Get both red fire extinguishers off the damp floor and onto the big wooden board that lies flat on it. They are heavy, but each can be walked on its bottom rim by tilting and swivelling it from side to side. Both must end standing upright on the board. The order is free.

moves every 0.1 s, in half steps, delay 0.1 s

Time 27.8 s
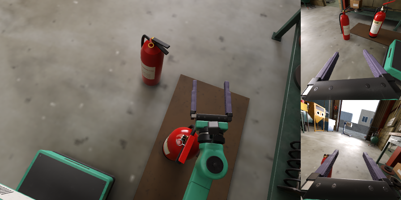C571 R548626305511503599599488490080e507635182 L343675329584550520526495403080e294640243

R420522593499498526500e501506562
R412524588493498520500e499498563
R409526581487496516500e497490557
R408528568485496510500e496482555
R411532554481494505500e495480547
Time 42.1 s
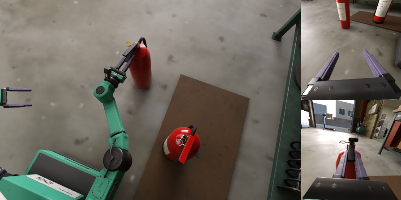C571 R483695369549506587587496451020e473689247 L343740329584550520526495403080e294705243

R570494492501484519500
R586492479503476518500
R575496473504470516500
R559500470504470511500 L500498500
R544502470505470509500
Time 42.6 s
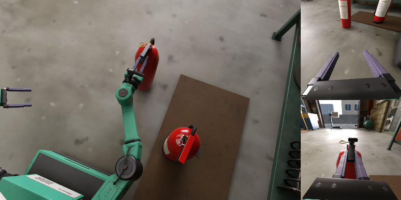C571 R500694367532513594594510467020e487689237 L343740329584550519525495403080e294705243

R530502471506468504500
R524502473505468502500
R517504476504468500500
R510504477504468499500
R494504479504468494500 L502498499
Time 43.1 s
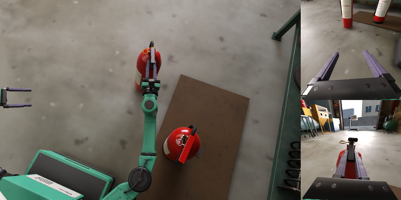C571 R506694360500509600599513499020e495697228 L343740329584550519525495403080e294705243

R481504484503470490500
R460504492499476486500
R445506496500484483500
R435502487502500482500
R430498476504514483500
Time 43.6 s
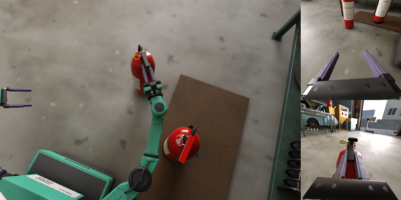C571 R497695356474509596596501526020e495699228 L343740329584550520525495403080e294705243

R415496464506518483500
R425500461508520486500
R449502462508524493500
R465504466507524495500 L502498499
R479504469504528500500
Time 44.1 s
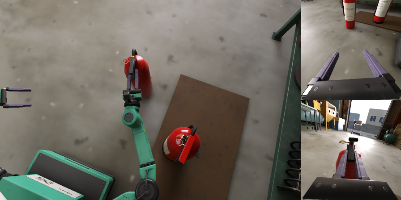C571 R484695347501504600599489499019e502696217 L343740329584550520526495403080e294705243

R485504473505528502500
R488504479505526502500 L500498500
R493504481503528503500
R495504481506528504500
R495504483506528504500
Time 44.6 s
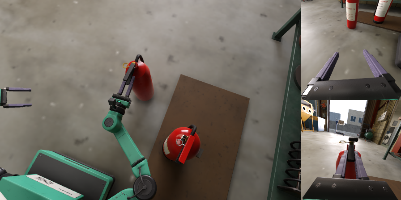C571 R482695340534499594594492466020e500696221 L343740329584550520525495403080e294705243

R498502484506530504500
R501502485504532505500
R502502489504532505500
R503502490504530505500
R510502494505532507500
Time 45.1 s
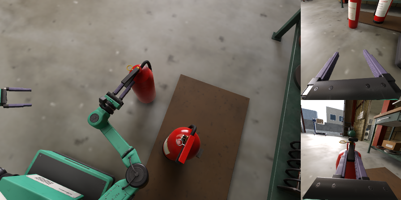C571 R483696336562496579579498438020e492699232 L343740329584550520525495403080e294705243

R516500502501534508500
R524500517497534510500
R531500529495532510500
R538500543490528513500
R537502550487520511500
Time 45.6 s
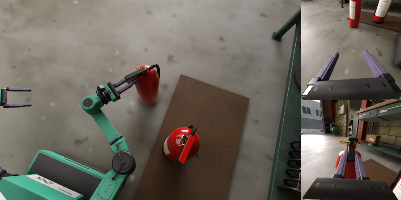C571 R489695340584502555555502416020e477699244 L343740329584550520526495403080e294705243

R518502534492510507500
hold
R503504501
R504502500499498503500
hold
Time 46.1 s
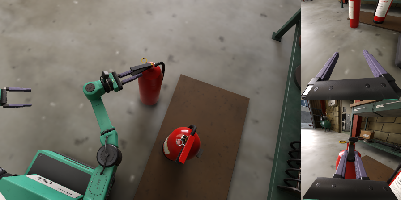C571 R494695346589508546546500411020e464697250 L343740329584550520525495403080e294705243

hold
R531494514495492508500
R555488526491484514500
R561488525489474515500
R549494515491470510500
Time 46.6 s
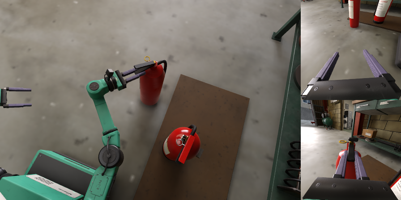C571 R499694349585514550551499414020e467695249 L343740329584550520525495403080e294705243

R540496508494468507500
R532498505495468504500e566494455
R523500498499468503500
R517500493500470500500
R514500492502470499500
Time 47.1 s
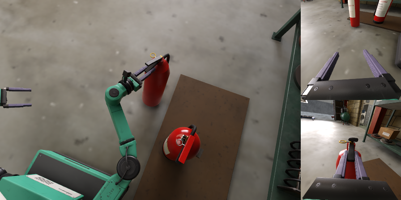C571 R508692351566523572574497433020e486693238 L343740329585550520525495403080e294705243

R514502492502468499500
R515502494502468499500
R514502492500470500500
R514502486502470499500
R513504478506468498500
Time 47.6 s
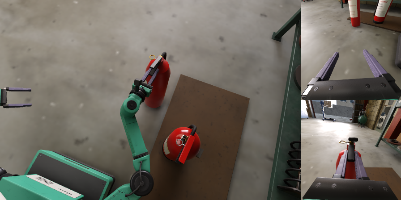C571 R511692349541522588591497458020e498694225 L343740329585550520525495403080e294705243

R516506468508468499500
R520508458511470500500
R523514444515476501500
R522516436517484500500
R506514448512498498500
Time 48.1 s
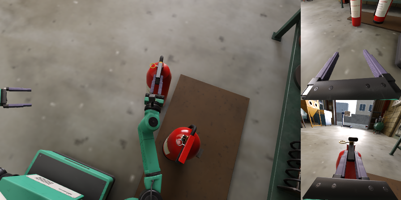C571 R515694338515513598599499485020e506698207 L343740329585550520525495403080e294705243

R486508465507512495500
R465504455510524492500
R440506435516522485500
R424512433519520482500
R419516441516518481500
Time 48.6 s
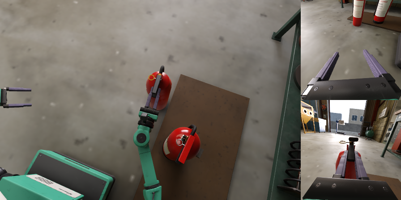C571 R510695323529498596596496471020e506708195 L343740329585550519525495403080e294705243

R421518451513522484500
R425520463512526487500
R430520476510528487500
R437520486509528490500
R446518500505530492500
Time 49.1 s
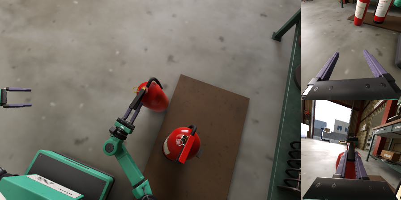C571 R491699311551478583583489446020e500721202 L343740329584550520525495403080e294705243

R452516510502532495500
R462512523501532497500
R472508532498532501500
R486504546495534504500
R498500556494534507500
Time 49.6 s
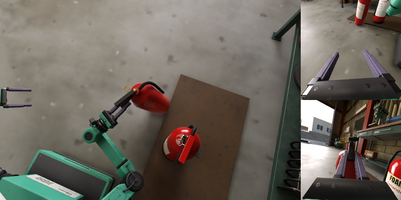C571 R479701314573471562561489422020e482731224 L343740329584550520526495403080e294705243

R517494571489530511500
R535490579484528515500
R554488578482524520500
R564488570483516522500
R562490534491508521500
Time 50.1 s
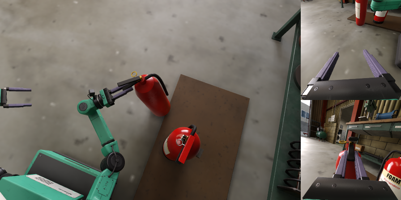C571 R485698332590482539537485408020e461720244 L343740329584550520526495403080e294705243

R555494498501502519500
R552490480507500517500
R557484476507502517500
R571480472507504519500
R572482474507504519500 L502498499
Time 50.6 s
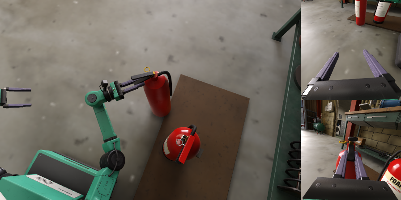C571 R498694334593497538537489408020e464716245 L343740329584550520526495403080e294705243

R570484475507502519500
R566488476507502517500
R545494483
hold
R509502501500500500500
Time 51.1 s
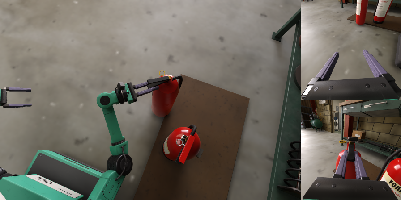C571 R513690328593509536537500407020e472716242 L343740329585550519525495403080e294705243

R507502502 L502498499
R513502499501498502500
R534496493501492508500
R559492486499486515500
R568490482500478517500
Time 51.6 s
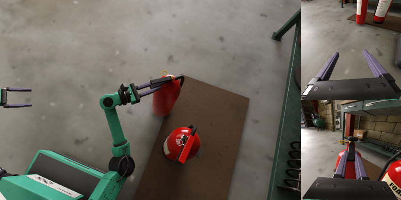C571 R517689327590512541541500409020e474716241 L343740329584550519525495403080e294705243

R561494485499472515500
R548496486500470511500
R539498485500472506500
R528500485501472504500
R522500485503470501500
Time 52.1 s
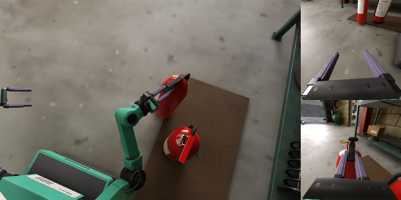C571 R529688324572521566566504425020e487720229 L343740329585550520525495403080e294705243

R512502482504470499500
R506504476503470497500
R498506468504470494500
R493508460508472493500
R479512452511478489500
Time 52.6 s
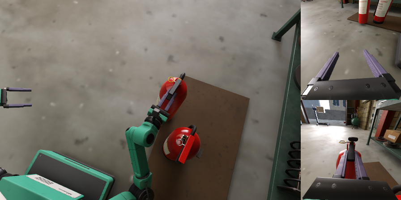C571 R529688317548517586587503451020e496724211 L343740329585550520525495403080e294705243

R472514444513486489500
R482510438515502494500
R499502436517516500500
R506502444516526502500
R499502458511530502500 L500498500
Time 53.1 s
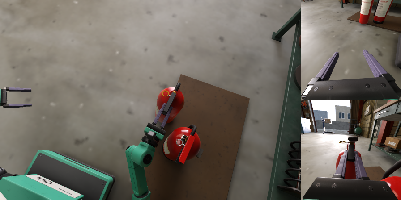C571 R525690302548501588588504452020e494732191 L343740329584550520526495403080e294705243

R491502476506530500500
R487502488506530500500e463528542
R487502499504530500500e465520554
R488502507500528500500e471508558
R487502511500528500500
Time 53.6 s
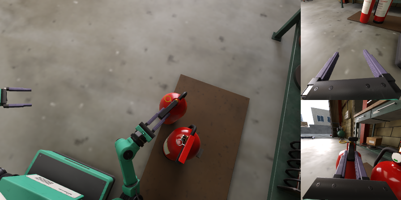C571 R523691297573496568568507427020e484741201 L343740329584550519525495403080e294705243

R487502511500528500500
R488502513500528500500
R489502515498528501500
R491502514499528503500
R493502516501528502500
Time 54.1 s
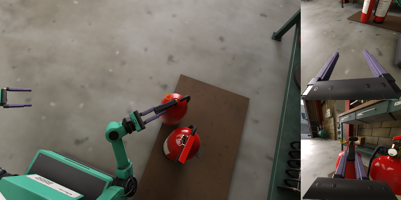C571 R520691301591495542542506409020e476739218 L343740329584550520526495403080e294705243

R499502520499530503500
R506502528497530503500
R517500532496530506500
R529500536495528510500
R547500538492524514500
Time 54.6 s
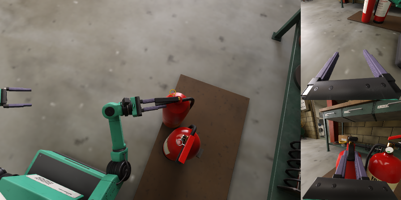C571 R523690307599498512512504401020e469728236 L343740329584550520526495403080e294705243

R555500541491516516500
R537498550487500511500
R513498566483482505500
R517498560483468507500 L502498499
R525500542487462510500
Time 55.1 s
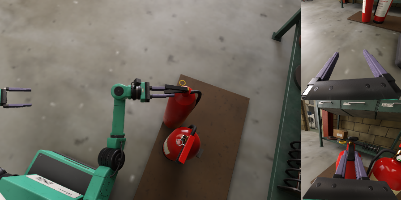C571 R532689320600507506507492401020e464708248 L343740329584550520526495403080e294705243

R531500520493462509500
R536502503497464510500 L499498498
R537502485503466507500
R537504468507466506500
R535506452511468506500
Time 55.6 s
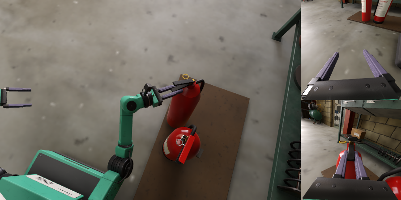C571 R540688322590515541543488410020e473718240 L343740329585550520525495403080e294705243

R530508439513470506500
R520514426518476502500
R509518424519484499500
R503516452510492498500
hold
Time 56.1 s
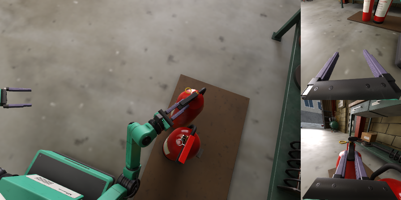C571 R544690304578508562563500422020e480735220 L343740329585550520525495403080e294705243

R503506503501498502500
R504506505
hold
R503506503
R500506494503498501500
R498504484504500500536e492514490
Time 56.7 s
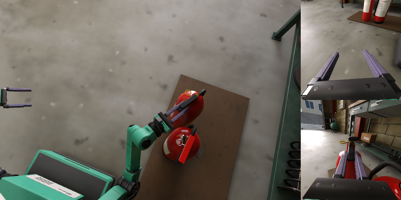C571 R544690304578507563563500422020e480737218 L343740329584550520525495403080e294705243

R498504488
hold
hold
R503498497500500500500
hold
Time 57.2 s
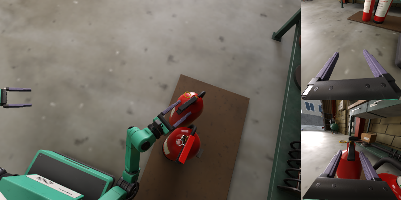C571 R543691302578506563563501422056e479739216 L343740329584550520526495403080e294705243

R499498496
R484496487
R468492474
R456482464
R449470458
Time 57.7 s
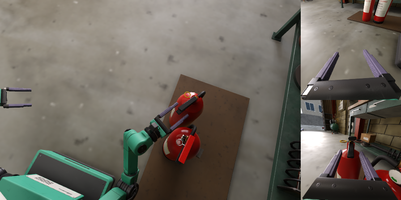C571 R539689298578506563563501422056e478740215 L343740329584550519525495403080e294705243

R450458459
R453450469500498500500e497490520
R453444501500486500500e500478534
R453442533500474500524e511470539
R452448547500468500500e528464523
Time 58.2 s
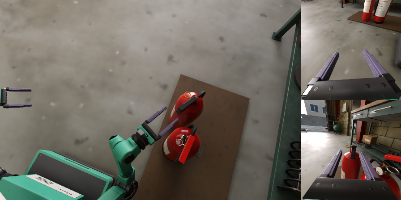C571 R525677293573505568568501427056e478739217 L343740329584550520525495403080e294705243

R450458543500468500500e532466511
R460470530500474500500e523476504
R471482520500480500500e515484501
R487490510e510492498
R496496501
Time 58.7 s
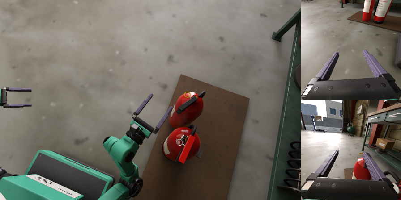C571 R515669302556506582583500444080e483731221 L343740329584550520525495403080e294705243

hold
hold
hold
hold
R502500499
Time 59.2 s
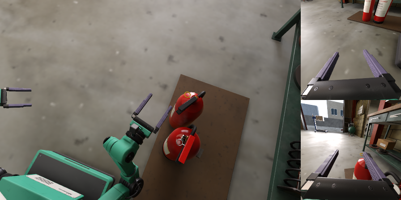C571 R515669302556506583583500444080e484731221 L343740329584550520525495403080e294705243

hold
hold
hold
hold
hold
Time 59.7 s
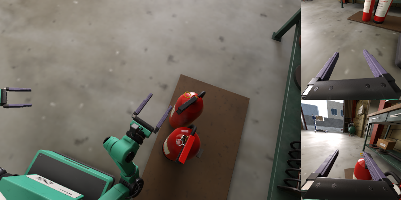C571 R515669302556506583583500444080e484731221 L343740329584550520525495403080e294705243

done
